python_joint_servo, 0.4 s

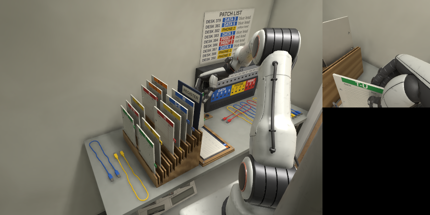R joints 39 33 82 19 89 -88, 603 -209 202, -23 46 -86, 94 32 -8, 9, tips 21 51 176, 34 80 178, 9 81 177, -14 61 79, -31 59 72. Torso joints 503. Base. Camera -100 373 705, 76 -37 -53, -44 -90 -1
arm.servo_j([0.677, 0.584, 1.428, 0.324, 1.545, -1.537])
arm.gripper.move(0.009)
arm.move_thumb(0.021, 0.051, 0.176)
arm.move_index(0.034, 0.080, 0.178)
arm.move_middle(0.009, 0.081, 0.177)
arm.move_ring(-0.014, 0.061, 0.079)
arm.move_little(-0.031, 0.059, 0.072)
torso.move(0.503)
base.move(0.000, 0.000, 0.000)

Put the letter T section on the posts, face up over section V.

arm.servo_j([0.758, 0.948, 1.141, 0.290, 2.009, -1.565])
arm.gripper.move(0.011)
arm.move_thumb(0.021, 0.050, 0.176)
arm.move_index(0.034, 0.082, 0.178)
arm.move_middle(0.009, 0.083, 0.177)
arm.move_ring(-0.014, 0.058, 0.085)
arm.move_little(-0.030, 0.056, 0.076)
